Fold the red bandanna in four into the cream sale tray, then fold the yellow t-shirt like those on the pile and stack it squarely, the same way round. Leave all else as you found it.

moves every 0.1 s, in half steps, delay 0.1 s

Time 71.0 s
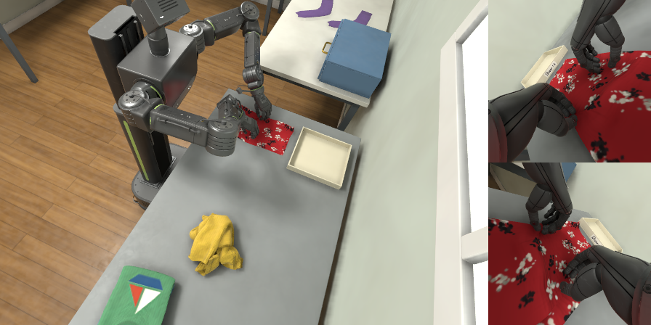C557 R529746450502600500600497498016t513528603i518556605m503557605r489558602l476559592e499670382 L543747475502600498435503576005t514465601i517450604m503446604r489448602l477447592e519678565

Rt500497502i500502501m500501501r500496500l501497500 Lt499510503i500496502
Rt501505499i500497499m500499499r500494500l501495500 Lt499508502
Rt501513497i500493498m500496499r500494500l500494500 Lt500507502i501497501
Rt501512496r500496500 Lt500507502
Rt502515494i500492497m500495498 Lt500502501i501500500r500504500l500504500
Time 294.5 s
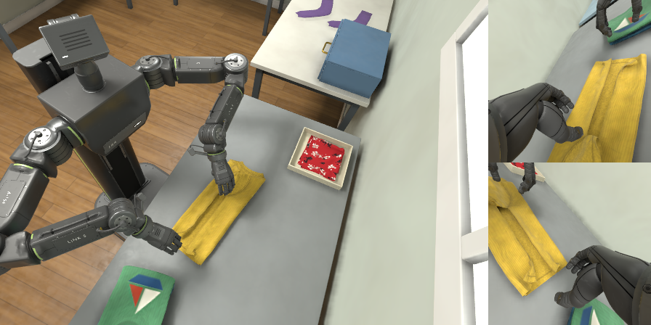C557 R462723318500600500597500475044t512511604i518568605m503568605r489568602l477570592e369677294 L500723367503600494459507591035t512484604i518437606m503437606r490436602l477435592e508672464

R487502515501460497500l500501500 L499500428503534501500t500502500i500498500r500498500l500498500
R488502516500458496500 L497500429503536501500m500499500
R488502518500458496500 L496500432503536501500t500502500i500498500m500498500r500498500l500498500
R490504517500458496500 L494500433504536500500t500502500
R492506517501458497500t500499500i500501500m500501500r500501500 L492502432504536498500t500502500i500498500m500498500r500498500l500498500
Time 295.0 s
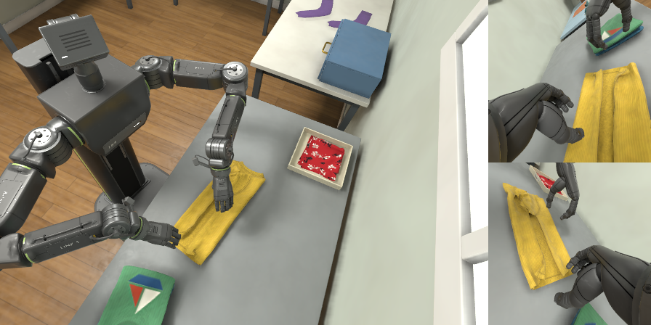C557 R459723321503600500600497507046t512510604i518569605m503569605r489569602l477571592e364678294 L499723351500600497485503599040t513487604i518434606m503434606r489433602l477432592e508671451

R496506515501458497500 L488502433504534498500
R498506516501458497500l500501500 L484504435503534501500t500502500i500498500m500498500r500498500
R500506515500458496500 L480504439503536501500r500499500l500499500
R503508516500458496500e514500498 L478506440502536499500t500502500r500499500e477520427
R505512515501458497500 L475510439502536499500e472524423
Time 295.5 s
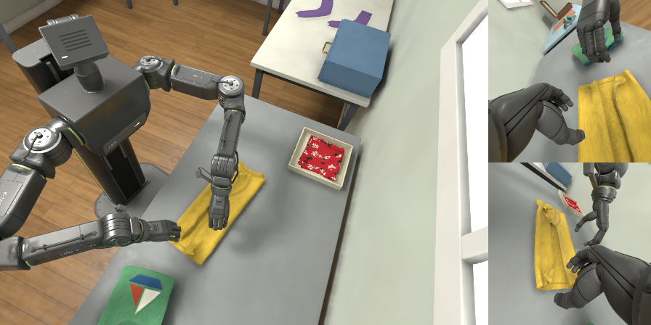C557 R459725324505600502593495536047t512509604i518569605m503570605r489570602l477572592e364679294 L497724337500600500510500599045t513489604i518432606m503432606r489431602l477430592e505674436

R505516515501458497500t500499500i500501500 L473514440502536499500i500499500m500499500r500499500l500499500e468526422
R506522515503458497500 L472522440502538499500e462530418
R507526516503456497500 L472528440501538497500t500501500i500499500r500498500l500499500
R507528516501456497500 L472532440501538497500i500499500r500499500
R509530516501456497500m500501500r500501500 L472534440501536497500t500502500i500499500m500499500r500499500l500499500
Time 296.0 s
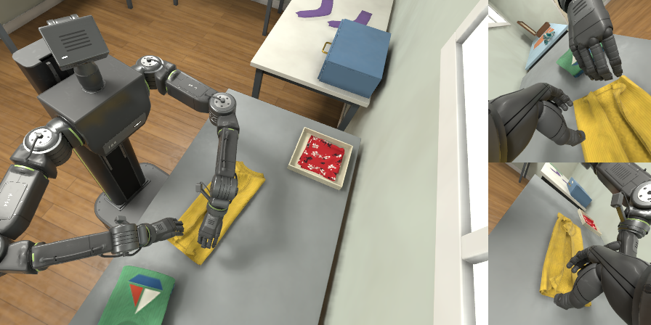C557 R460729327506600505578493562049t512509604i518570605m503570605r489570602l477572592e368680294 L491728324501600502536497593047t512491604i518431606m503431606r489430602l477428592e498679420

R510532517502458499500 L472540442502536499500t500501500i500499500
R510532517502460499500 L471540445502534499500
R507524512501472497500 L477528462502526499500
hold
hold
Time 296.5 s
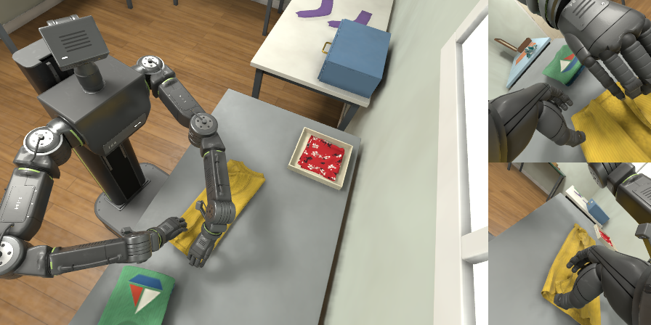C557 R462736329505600507559491581049t512509604i518570605m503570605r489571602l477572592e375685294 L486735313502600504557496582049t512492604i518430606m503430606r489429602l477427592e483686402

R500498504500498500500
R500498504
hold
R501506502 L499506503
R501516502 L500516504
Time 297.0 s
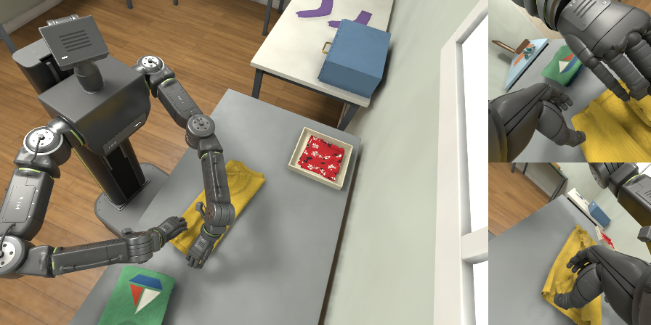C557 R462736329505600507557491582049t512509604i518570605m503570605r489571602l477572592e376685294 L486736313502600504558495582049t512492604i518430606m503430606r489429602l477427592e480686400

R503524501 L500524504
R503530501498500501500 L500530504
R503530501 L497530503
R501528502 L497528503
R501524502 L498524505
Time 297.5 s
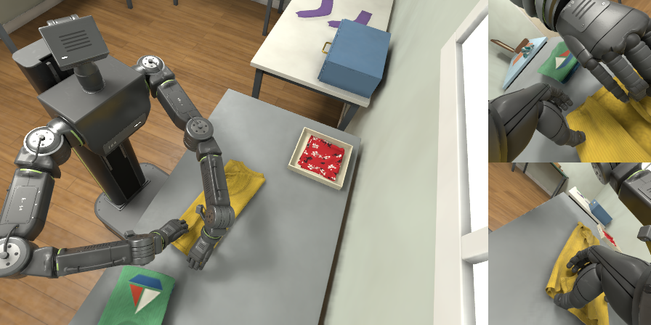C557 R463741329505600507557491582049t512509604i518570605m503570605r489571602l477572592e377687294 L486741312502600504558495582049t512492604i518430606m503430606r489429602l477427592e479689399

R501522502 L498520505
R499518503 L498516505
R499514503 L498512505
R499508503 L498508505
hold
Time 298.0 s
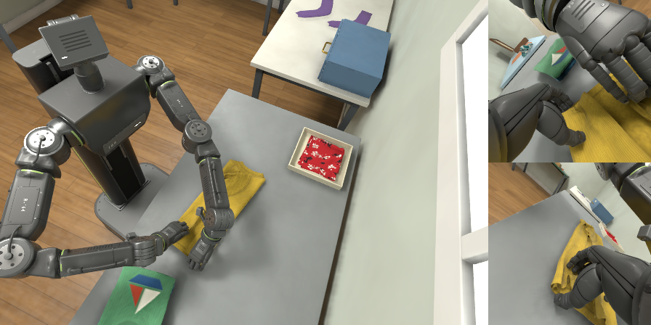C557 R463746329505600507557492582049t512509604i518570605m503570605r489571602l477572592e378689295 L486746313502600504557495582049t512492604i518430606m503430606r489429602l477427592e478691398

hold
Rt500501500i500498500m500498500r500498500l500499500 Lt500498500i500502500m500502500r500502500l500502500
Rt501505500i500497500m500499500r500493500l500494500 L499500503t501494500r500506500l500507500
Rt501510500i500495500m500498500 Lt501488499i500505499m500504499
Rt501514499i500494500m500497500 Lt501485498i500507499m500505499r500505500
Rt501509499r500497500l500497499 Lt501490499r500504500l500503500
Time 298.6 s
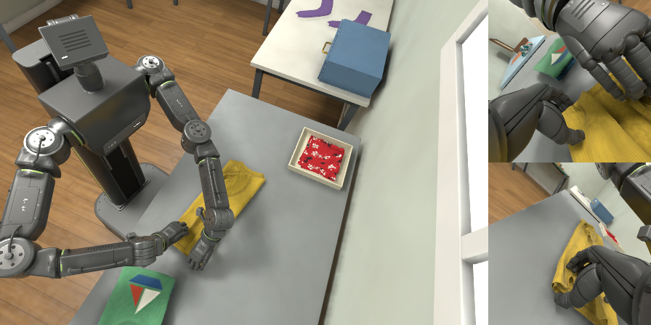C557 R463746329505600507557492582044t513512604i518568605m503569605r489566602l477567592e378689295 L486746313502600504558495582043t513488604i518432605m503432605r489434602l477433592e477691398

Ri500496500m500497500r500496500l500496499 Lt500495500m500504500r500505500l500504500
Rm500497500r500496500l500496500 Lt500499500l500505500
Rt500498501i500499500m500498500r500498500l500499500 Lt500502500i500500501m500501500r500501500l500501500
Rt499494501i500502500m500500501r500503500l500503500 Lt500505501i500497501m500498501r500496500l500496500
Rt499492501i500504500m500501500r500506500l500506500 Lt499507501i500496501m500497501r500494500l500493500
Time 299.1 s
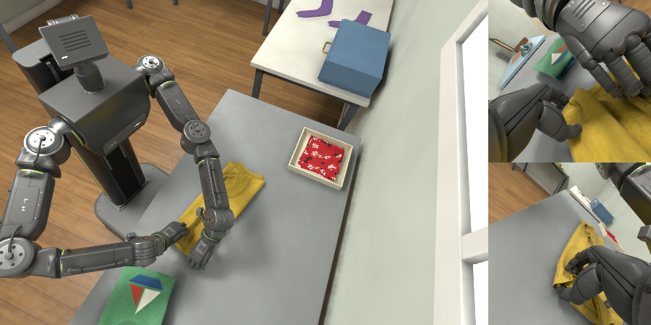C557 R463746329505600507557491582031t513520603i518563605m503565605r490561602l477562592e378689295 L486746312502600504558495582030t513480604i518438605m503437605r489440602l477438592e477691398

Rm500501500 Lt499507501i500497500m500497500
Rt500494500i500503500m500501500 Lt499507501r500497500
Lt500506500
Rt500496500i500501500 Lt500505500
Rt500500501i500498500m500498500r500498500l500498500 Lt500500499i500502500m500502500r500502500l500501500
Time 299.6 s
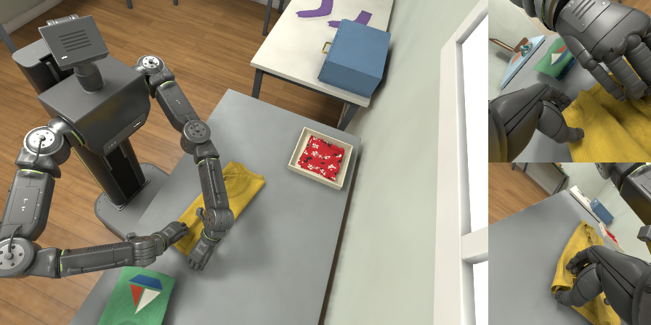C557 R463746329505600507557492582041t513513604i518567605m503566605r490567602l477568592e378689295 L486746312502600504558495582041t512487605i518434605m503434605r489434602l477431592e477691398

Rt500506500m500499500r500494500l500495500 Lt500493500m500501500r500506500l500506500
Rt501512499i500495500m500497500 Lt501487499i500505500m500502500
Rt501517497i500493499m500496499l500496500 Lt501482497i500507499m500503499
Rt501514497i499492499m500495499r500497500l500497500 Lt501485497i500507499m500504499r500503500l500503500
Rm500495499r500496500l500496500 Li500506499m500504500r500504500l500504500
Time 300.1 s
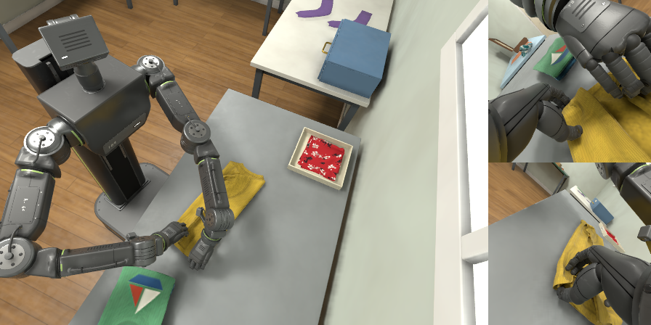C557 R463746329505600507557492582032t513519604i518564605m503565605r490562602l477564592e378689295 L486746313502600504557495582033t513482604i518437605m503435605r489439602l477437592e477691398

Ri500496500m500496500r500496500l500496500 Lm500504500r500504500l500504500
R499500503t500501500m500497500r500496500l500496500 Lt500499500r500504500l500504500
Rt500501500i500497500m500497500r500497500l500497500 L498498505t500498500i500502500m500503500r500503500l500503500
Rt500503500i500496500m500497500r500497500l500497500 Lt500497500i500503500m500503500l500503500
Rt500502500i500497500 Lt500498500i500502500r500502500
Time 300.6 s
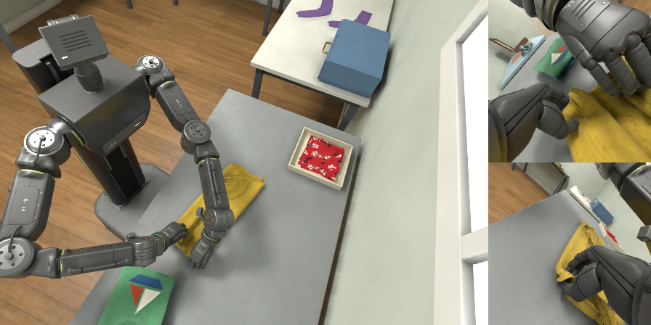C557 R463746329505600507557491582015t514530602i518556604m503558604r490556602l477558592e378689295 L486746312502600504558495582016t513471602i518444604m503441604r489444602l477442592e477691398

Rt500500501i500499500r500498500l500498500 Lt500500501r500502500l500502500
Rt500500501i500499500m500498500r500497500l500497500 Li500501500m500501500r500503500l500503500
Rt500500501
Rt500502500i500498500m500498500 Lt500498500i500502500m500502500r500502500
Rt501507498i500494499m500496500r500498500l500498500 Lt500493498i500504499m500503500
Rt501508497m500496499 Lt501491497i500505498m500504499r500501500l500501500
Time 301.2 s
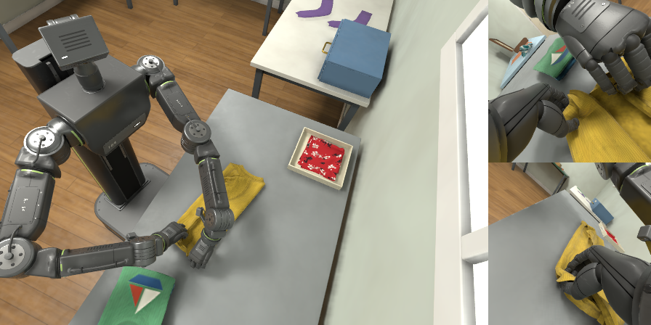C557 R463746329505600507557491582012t513531603i517554605m503556605r490552602l476554592e378689295 L486746313502600504558495582012t513470603i518447605m503444604r489448602l477447592e477691398

Rt501508497i500494498m500496499r500498500l500498500 Lt501491497i500505499r500502500l500502500
Ri500495499m500496499r500498500l501498500
hold
Li499505499m500502500r500501500
Rt501506498r500498500l500499500 Lt501493498r500501500l500501500
Ri499495498 Lm501503500
Rt501507498 Lt501492497i500506498r500502500l500501500
Rm500497499l500499500 Ll500501500
Lm500503499
